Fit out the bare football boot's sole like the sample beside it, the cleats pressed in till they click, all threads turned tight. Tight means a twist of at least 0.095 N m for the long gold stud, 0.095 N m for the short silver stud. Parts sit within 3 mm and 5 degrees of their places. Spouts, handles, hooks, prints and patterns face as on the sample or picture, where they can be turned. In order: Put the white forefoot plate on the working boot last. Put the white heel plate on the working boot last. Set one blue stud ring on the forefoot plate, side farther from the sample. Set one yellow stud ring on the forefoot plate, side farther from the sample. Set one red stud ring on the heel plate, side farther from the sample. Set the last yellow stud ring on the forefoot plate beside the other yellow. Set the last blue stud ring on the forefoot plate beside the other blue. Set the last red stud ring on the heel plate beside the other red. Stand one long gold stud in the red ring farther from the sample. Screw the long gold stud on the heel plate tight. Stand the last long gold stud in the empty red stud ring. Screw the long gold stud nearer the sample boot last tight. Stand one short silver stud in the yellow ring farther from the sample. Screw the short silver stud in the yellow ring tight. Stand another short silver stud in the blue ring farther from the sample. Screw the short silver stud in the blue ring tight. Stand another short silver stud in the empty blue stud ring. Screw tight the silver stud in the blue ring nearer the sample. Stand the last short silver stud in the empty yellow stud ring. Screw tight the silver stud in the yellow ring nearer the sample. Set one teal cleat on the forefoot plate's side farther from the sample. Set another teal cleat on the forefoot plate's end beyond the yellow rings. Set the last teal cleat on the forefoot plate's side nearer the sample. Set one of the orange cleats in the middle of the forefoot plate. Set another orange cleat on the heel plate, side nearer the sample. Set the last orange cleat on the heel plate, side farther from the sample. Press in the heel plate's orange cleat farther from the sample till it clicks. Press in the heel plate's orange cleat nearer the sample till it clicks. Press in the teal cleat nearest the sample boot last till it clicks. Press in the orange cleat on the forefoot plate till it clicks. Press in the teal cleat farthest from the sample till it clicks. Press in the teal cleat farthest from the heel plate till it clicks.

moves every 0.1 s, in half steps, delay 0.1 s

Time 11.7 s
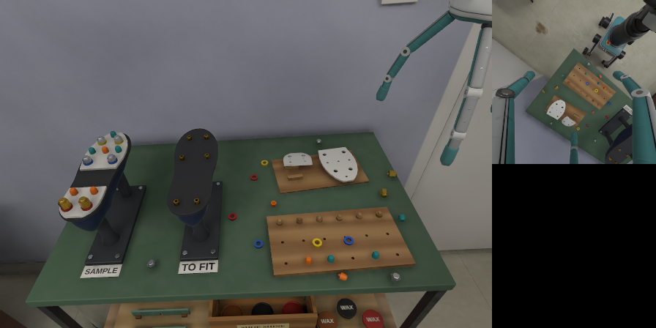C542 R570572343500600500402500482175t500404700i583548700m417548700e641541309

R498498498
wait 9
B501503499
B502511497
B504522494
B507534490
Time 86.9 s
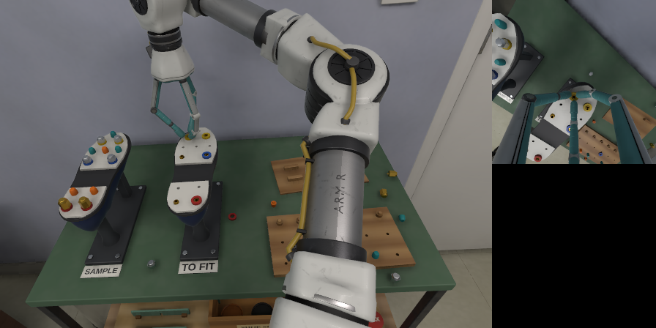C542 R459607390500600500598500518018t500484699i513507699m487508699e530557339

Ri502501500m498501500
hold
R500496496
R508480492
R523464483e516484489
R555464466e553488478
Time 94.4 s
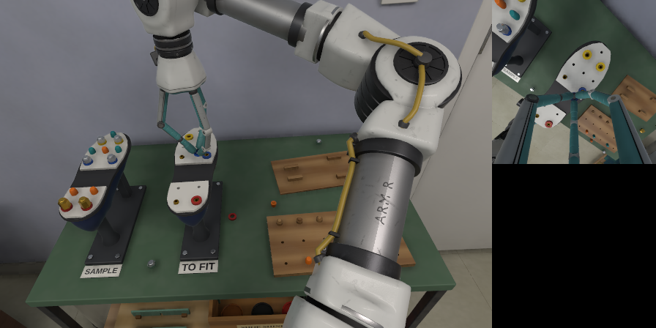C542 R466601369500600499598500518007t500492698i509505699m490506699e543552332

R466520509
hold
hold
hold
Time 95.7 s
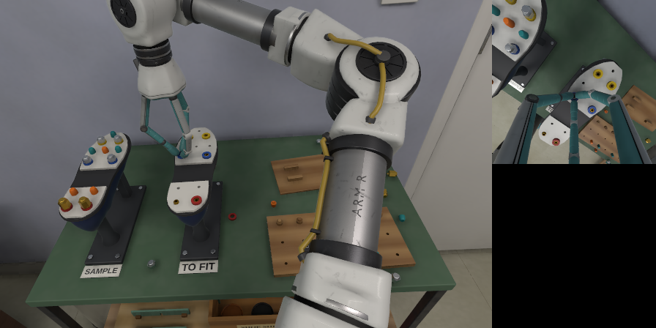C542 R458606372500600500598500518007t500492698i509505699m490506699e537554335

hold
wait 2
Rt500509497i488493495m513492495
Rt500503499i494497498m507496498
Rt500495500i502501500m499500500
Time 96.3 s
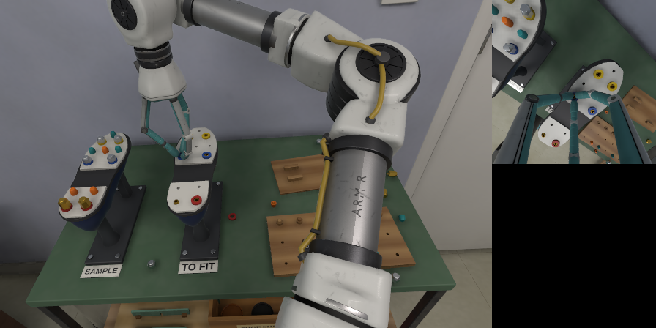C542 R458607372500600500598500518007t500492698i509505699m490506699e537554336

Rt500493501i505503501m497502501
Rt500493501i506504501
Ri503502501
R500484498t500499500m499500500
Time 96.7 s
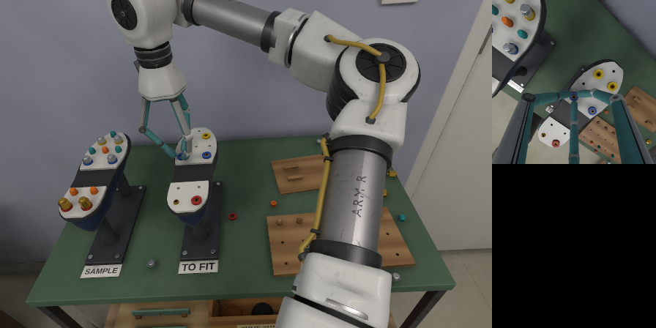C542 R458607372500600500598500518018t500485699i513508699m487508700e537554336

R506464496
R522440495500502502500e515478482
R546428494e527470473
R560436494496512502500e539464463
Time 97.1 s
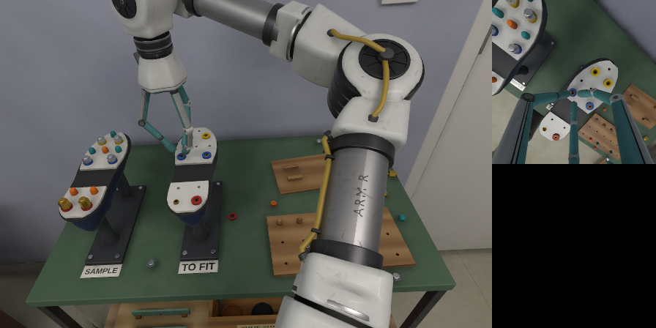C542 R460601372499600500598501518018t500484699i513508700m487508700e537552335

R562462494488524504500e539480471
R556488498482536503500
R550508498478542503500
R546518498478544501500
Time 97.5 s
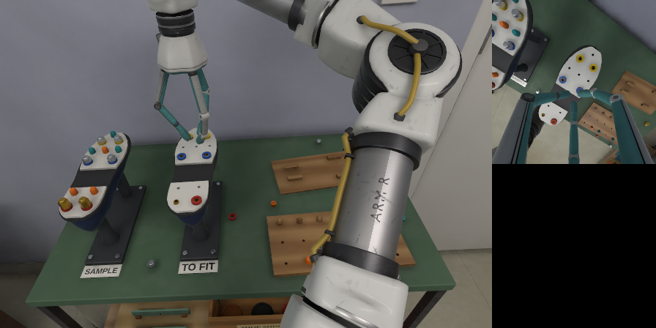C542 R469596371497600494600503505018t500484699i513508700m487508700e543548329

R544522500476544501500
R544524500476544499500
R544524500476544497500
R542526501476544497500
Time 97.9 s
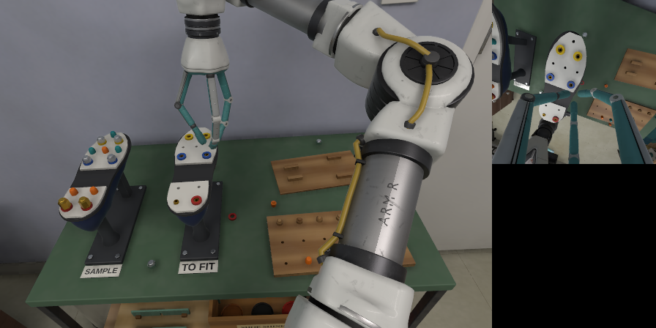C542 R477599370493598482598503480018t500484699i513508700m487508700e548552329

R542526503476544495500
R542526503474544495500e518526503
R542526505474544493500e514522502
R540528505474542491500
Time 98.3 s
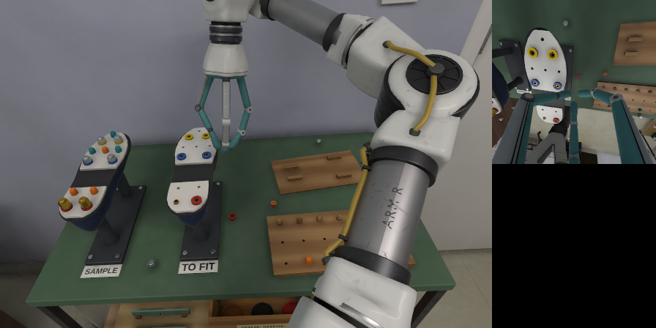C542 R484603370489595471590497457018t500484699i513508700m487508700e552556329

R536532505474542491500
R532538503472540489500
R526544499472540489500
R516550495472538487500
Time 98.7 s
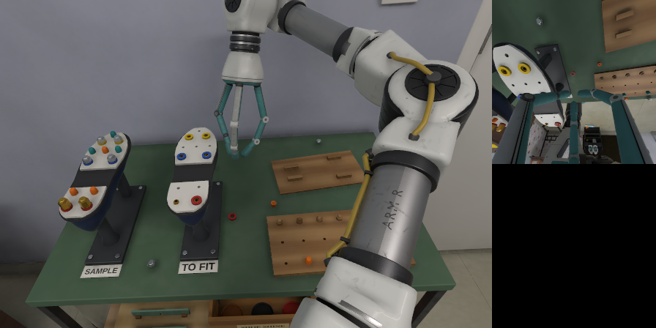C542 R489609371486590460577485439018t500484699i513508700m487508700e554560330

R508556488474536487500
R499574480480528489500
R489598470488518494500
R479614461e524548501
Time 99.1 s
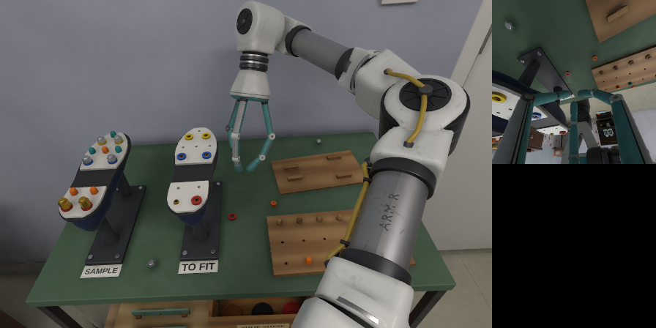C542 R491619368483585451563471428018t500484699i513508700m487508700e555565331

R474622455e522546501
R471610459e518542501
R475590463
R483562473
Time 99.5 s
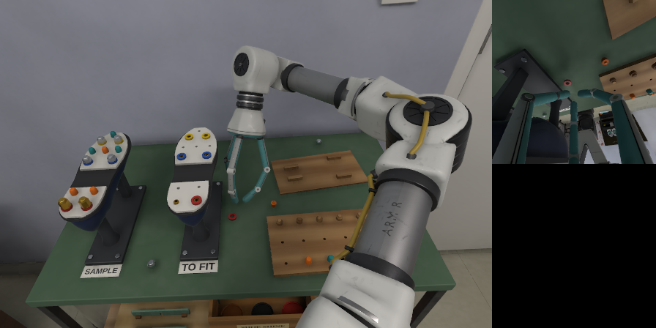C542 R487637362483585450562469427018t500484699i513508700m487508700e559572331

hold
R494512492
hold
hold
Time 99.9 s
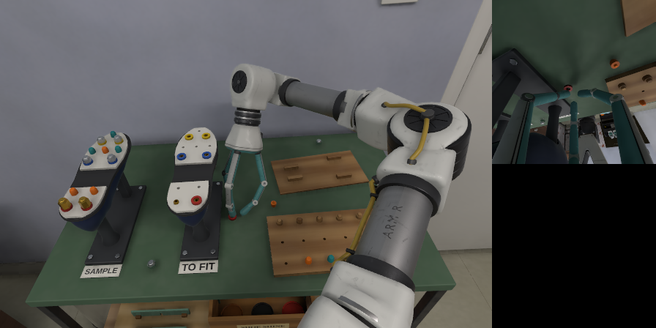C542 R486643360483585450561470427018t500484699i513508700m487508700e560575331

hold
R498504494
R496512490
R496518490
R498518492
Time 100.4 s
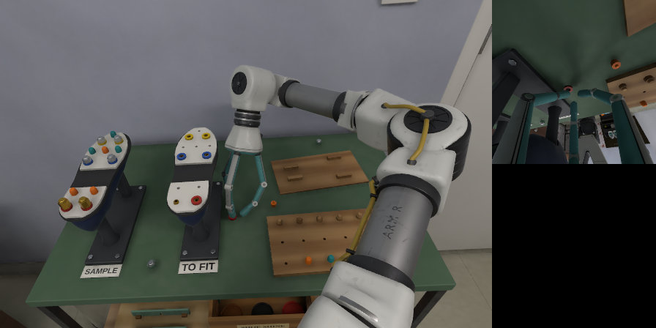C542 R485644359483585450562470427018t500484699i513508700m487508700e560576331

R504512492
R510506490
R523500485
R531500481
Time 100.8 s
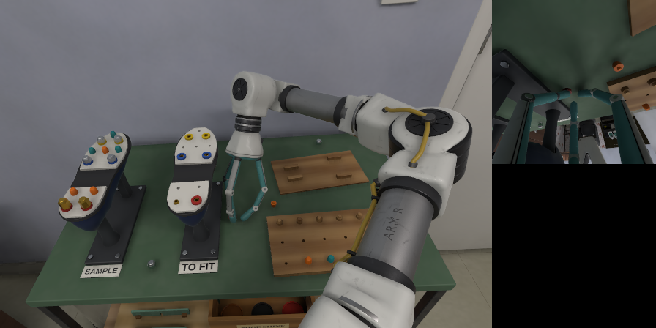C542 R486647358483585450562470427018t500485699i513508700m487508700e561577330

R537500477t500499501
R533500479
R525498485
R512496490
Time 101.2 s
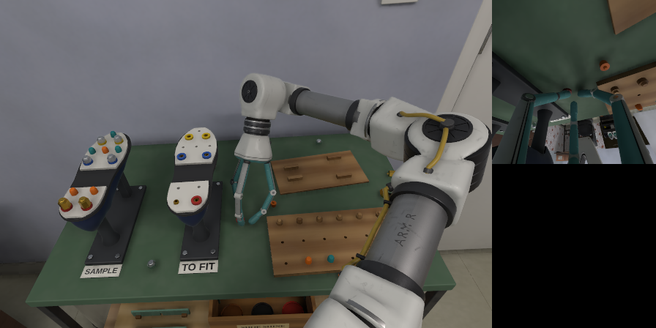C542 R491647355482585450562470427018t500485699i513508700m487508700e566578327

R504486494
R498476496
R498476498
hold
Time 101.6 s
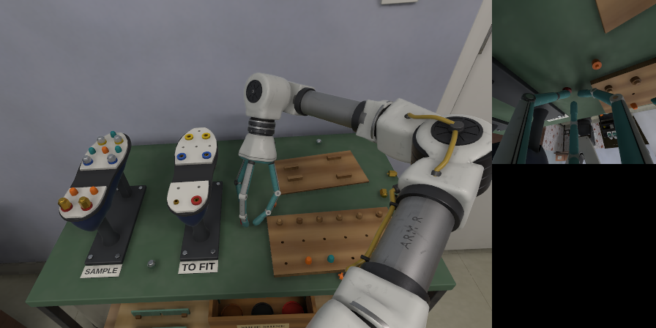C542 R493646354482585450561470427018t500484700i513508700m487508700e568577326

hold
hold
hold
R496482498504500498500t500496500i504502500m496502500
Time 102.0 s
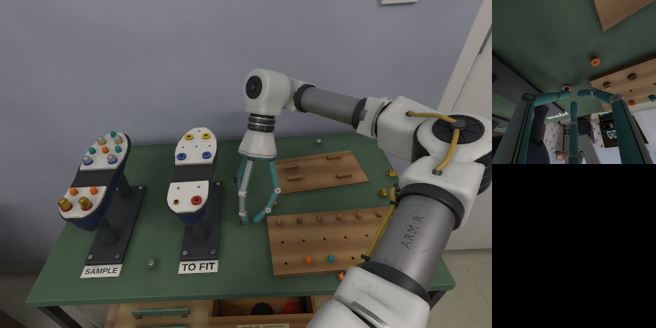C542 R493644354482585450562470427018t500484700i513508700m487508700e568577326

R496466496510500496500
R494458496520500493500i503502500m497502500e507464484
R492460496532500489500
R486476498541500485500
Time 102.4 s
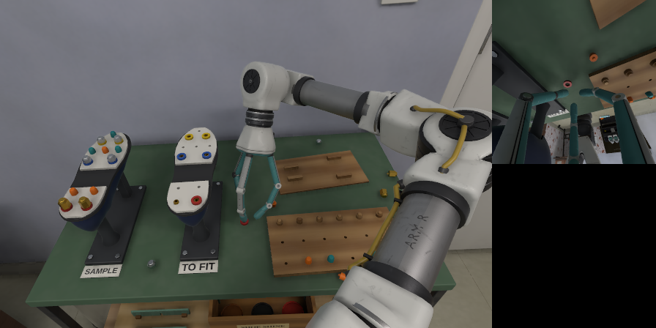C542 R493640355484588456561473425027t500480700i517510700m483510700e568574324

R482490499545500484500
R482506497547500484500
R484516495547500484500
R486522494545500486500
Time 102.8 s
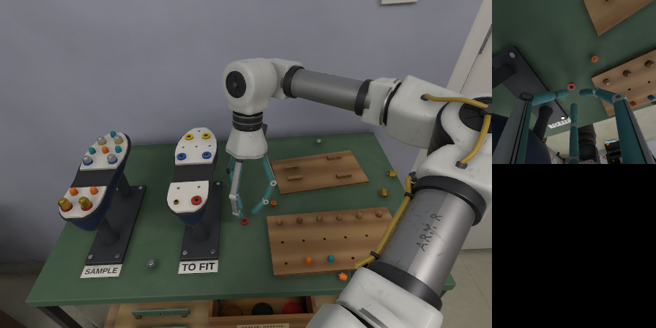C542 R491640356493597478559487421027t500480700i517510700m483510700e569567321

R490526494540500487500
R492534496528500491500e502492494
R496540496
R498532498
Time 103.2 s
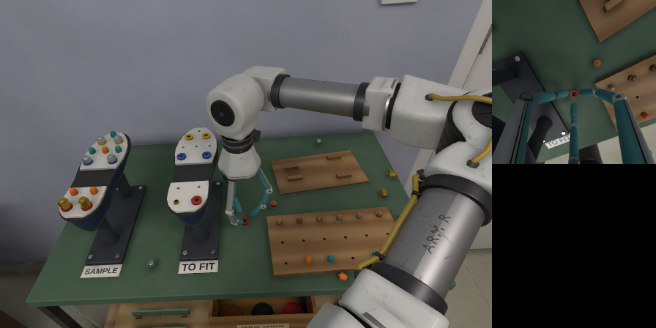C542 R490645357500600499559499419027t500480700i517510700m483510700e570564319

hold
hold
hold
hold
Rt500506500i495497500m505497500
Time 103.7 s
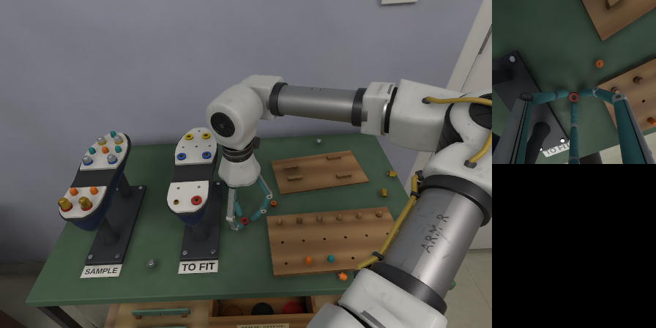C542 R490648357500600500559500419027t500480700i517510700m483510700e570565319

hold
Rt500506500i495497500m505497500
Rt500506500i495497500m505497500
Rt500501500i495497500m501500500
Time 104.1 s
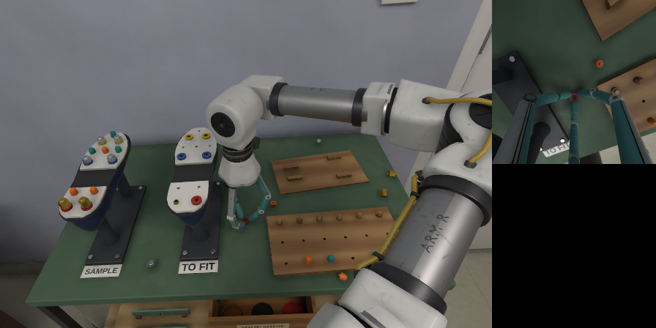C542 R490648357500600500559500419015t500487700i512507700m487507700e570565319

Rt500503498i496498498m504498498
R498500498t500508497i492495496m510494496
hold
Rt500507498i492496497
Rt500506498i491495497m509495497
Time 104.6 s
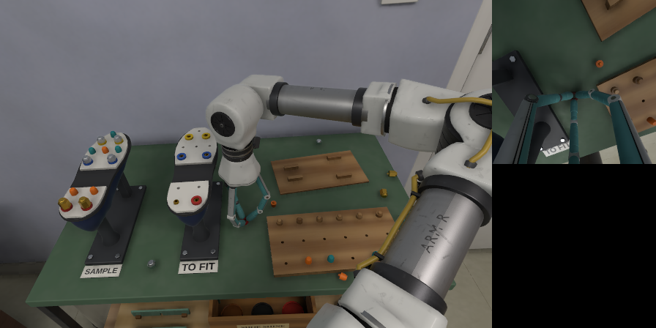C542 R490648357500600500559500419007t500491699i509505699m491505699e570565319

Rt500508497i490494496m510494496
Rt500509497i488493495m512493495
Rt500510496i487493494m513492494
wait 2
R500476496
R502450490500498498500
R505414480500494500500
R503390466502490500500
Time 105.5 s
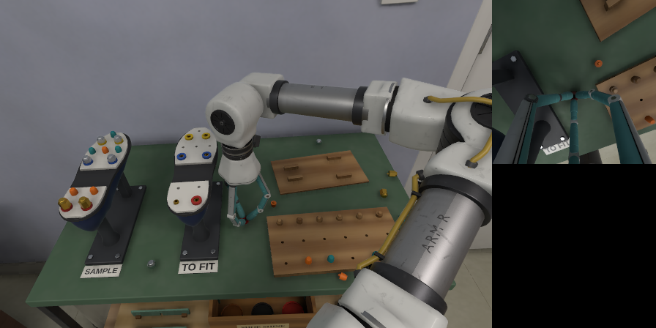C542 R491645357500600500559500419007t500491698i509505698m491505699e570564319

R502378448500486500500e513458462
R498374434500486498500
R493376420500484498500
R487378413500484498500
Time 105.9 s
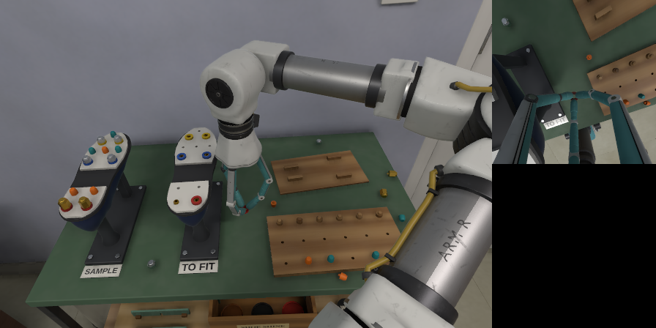C542 R491628350500600500564500423007t500491698i509505698m491505699e572557313

R471382417500484500500e489452478
R450390428498484500500e468444493
R418410455498484500500e437438518
R390434484498484500500
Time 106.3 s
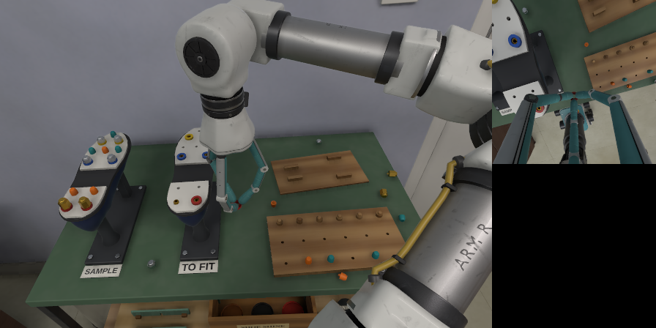C542 R488609338500600501570501429007t500491698i509505698m491505699e571549309

R374462512498486500500
R373486524500486500500
R397508522500490500500
R427524515e447496534
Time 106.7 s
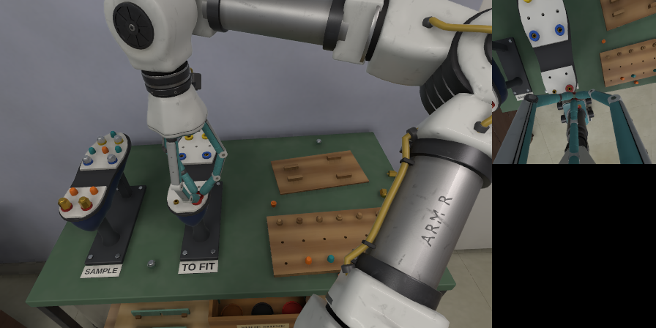C542 R470601337501600500576499435007t500491698i509505698m491505699e555540317

R462524507
hold
R494504498
hold
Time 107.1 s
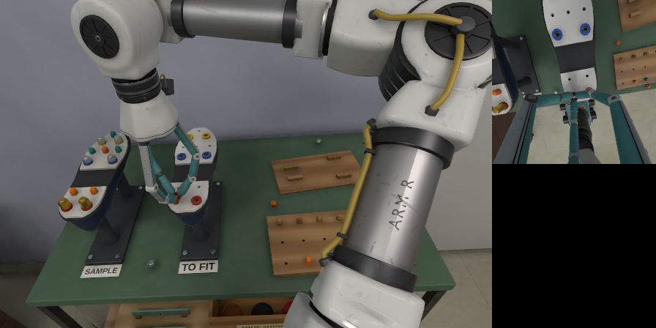C542 R461604339501600500577499437007t500491698i509505698m491505699e547539321

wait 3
R498500498
R496502500500498502500
R496506500
R498508500
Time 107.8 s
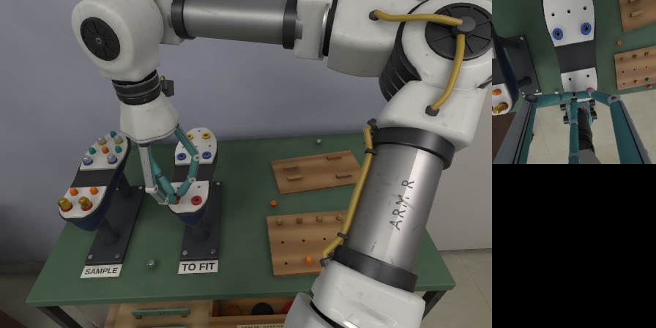C542 R461605339500600500578500437007t500491698i509505698m491505699e547539321

R498508498
R498508498
hold
hold
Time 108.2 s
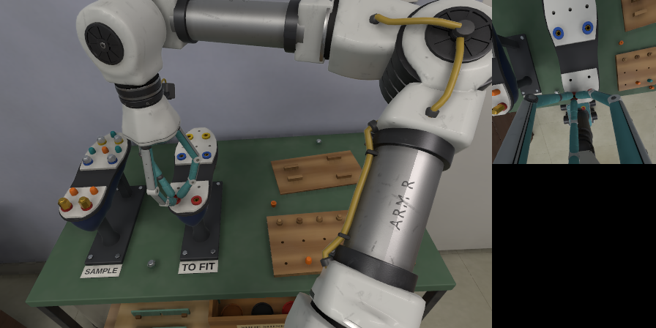C542 R461606339499600500578500438007t500491698i509505698m491505699e548540322

hold
Ri487492495
R498500498t500505498i492495496m509495496
Rt500496500i501500499m499500499
Rt500490501i508504501m493504501
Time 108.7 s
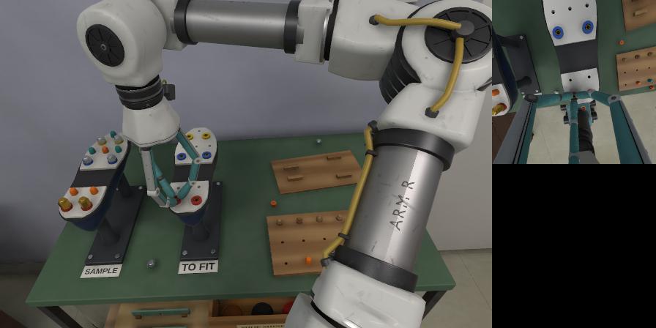C542 R461606339499600500578500437007t500491698i509505698m491506699e548540322

Rt500489502i509505502m492505502
hold
Rt500498500
hold
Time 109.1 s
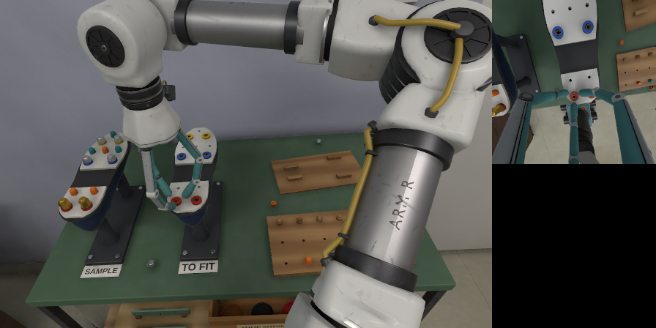C542 R461607339499600500578500437027t500480700i517510700m483510700e548541322

R498496498
R506480500502498500500
R516466503504492498500
R542466507506480498500
R566478512510468496500
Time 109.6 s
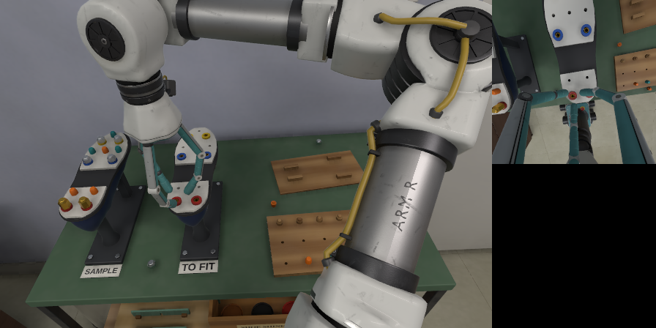C542 R462604340500600501579501439027t500480699i518510700m483510700e549540321

R585498519512458494500e573530471
R595510521514454494500
R597518519514452492500
R597524519516452491500
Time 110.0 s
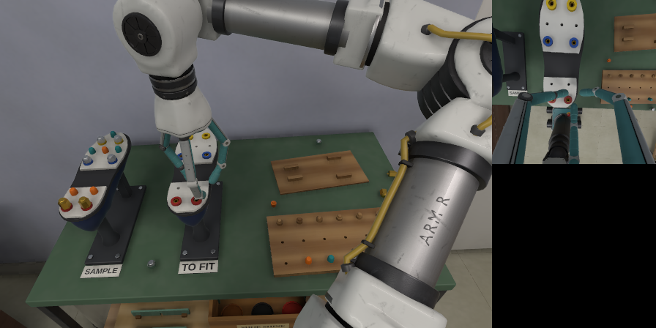C542 R476603343501600508591502458027t500480699i518510700m483510700e558543317

R597526521516452489500
R597526521514452488500e580554453
R597524521514452488500e580554445
R597526521514452486500
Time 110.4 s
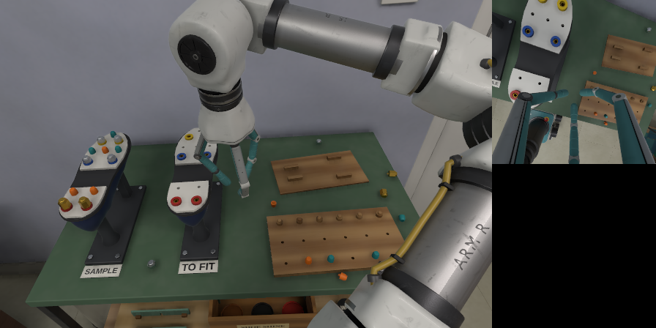C542 R492608348503599517599500484027t500480699i518510700m483510700e571552310

R597526519515452484500
R597526519513452484500
R597526521513452482500
R599526521513454482500
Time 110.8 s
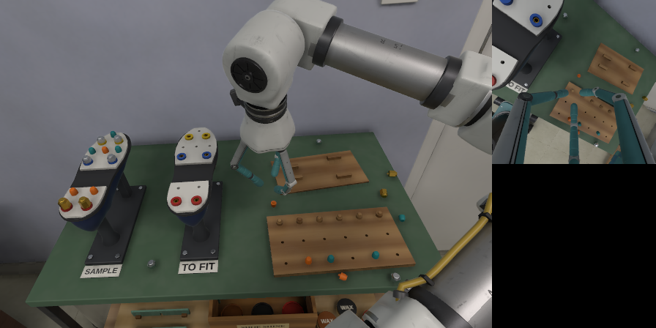C542 R508612352504597525599493510027t500480699i518510700m483510700e583560301

R597526521513454480500
R597526521513454480500
R597524521513454480500e547560420
R597524521513454478500e545560416
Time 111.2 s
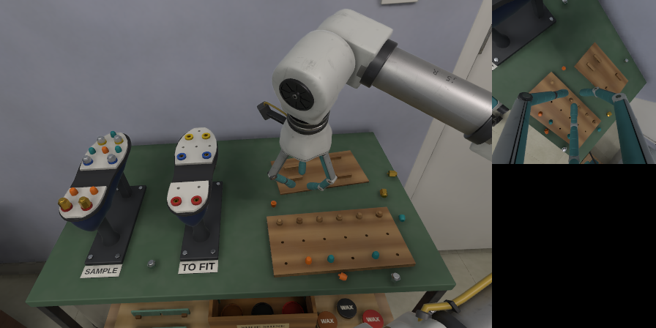C542 R524617356506594533592482534027t500480699i518510700m483510700e592570290

R597524519513454478500e539560413
R597526519513454476500
R597526521513456476500
R597526521513456474500
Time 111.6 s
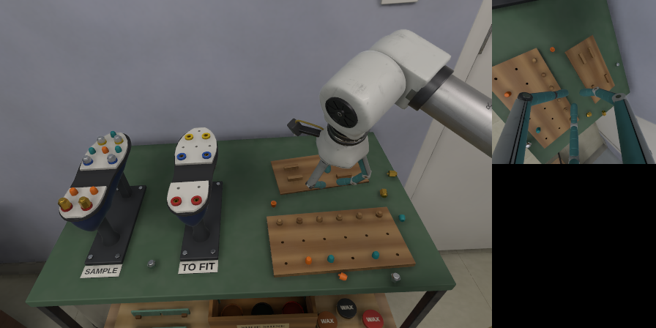C542 R540621360507591541578469554027t500480699i518510700m483510700e598579277

R597526521511456472500
R599526521511456472500
R599526521511458470500
R599528521511458470500
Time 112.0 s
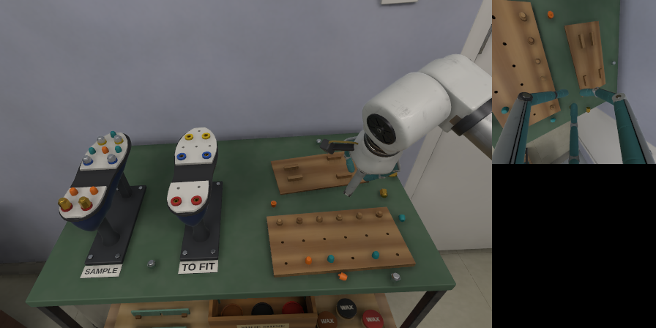C542 R556625365509587548558456569027t500480699i518510700m483510700e602589265

R597530521511460470500
R593534521511460470500
R587540519511462470500
R578548515509464470500e496538442
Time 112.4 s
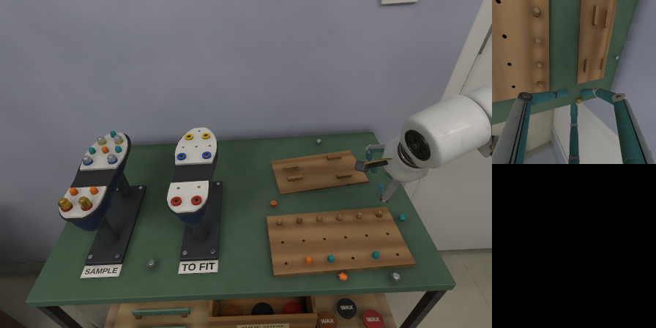C542 R572630369511582556533444576027t500480699i518510700m483510700e602596254

R556554510507474478500e496532454
R534554505e497524468
R514538502502494494500
R502520500
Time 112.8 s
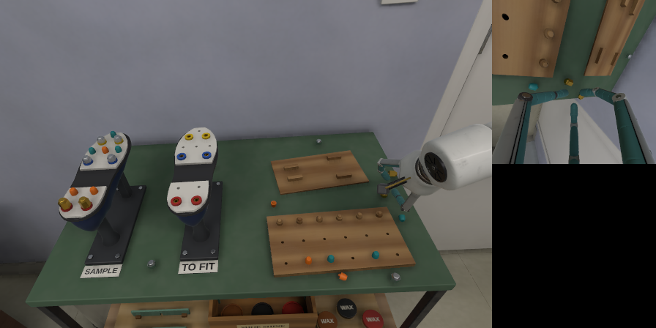C542 R581639371512579560516439578027t500480699i518510700m483510700e602601246

hold
hold
hold
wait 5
Rt500519497
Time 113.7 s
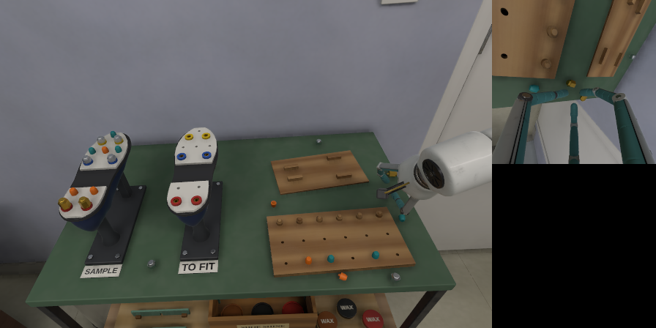C542 R581641371512579560515439578027t500480699i518510700m483510700e602601245

Rt500526491
Rt500526490
Rt500524488
Rt500523486
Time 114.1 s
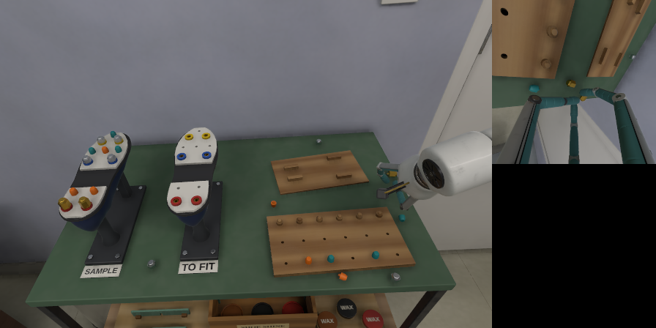C542 R581641371512579560515439578020t500509689i518510700m483510700e602601245

Rt500522485
Rt500520483
Rt500519482
Rt500517483
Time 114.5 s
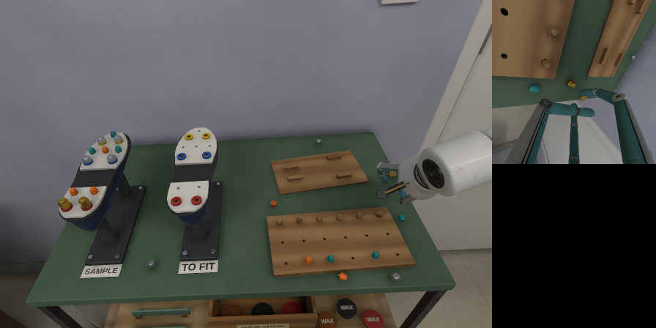C542 R581641371512579560515439578041t500540668i518510700m483510700e602601245

hold
hold
hold
R486516498
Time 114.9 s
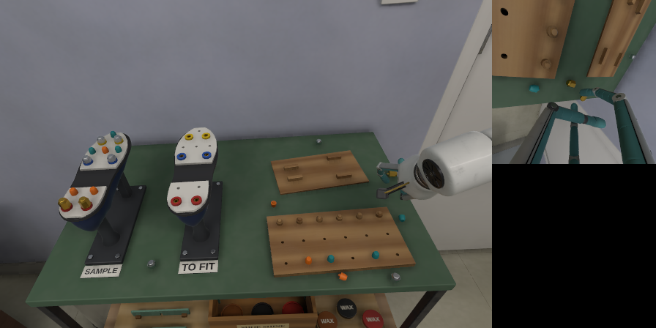C542 R581641371512579560515439578050t500553655i518510700m483510700e602601245

R474536497
R468552499
R472550499
R482536497
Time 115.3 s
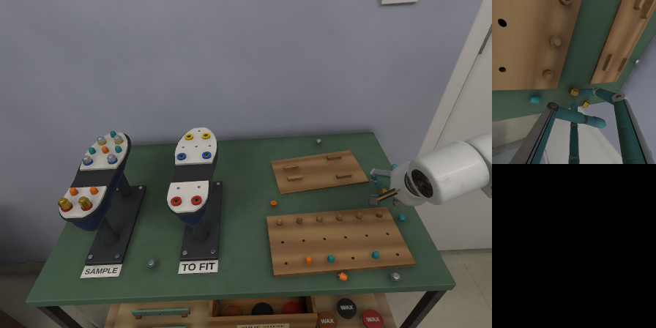C542 R578646371512579560515439578050t500553654i518510700m483510700e602601245

R490518498
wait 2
Rm500499499
Ri500499500
Ri494496498m507495498
Rm506496499
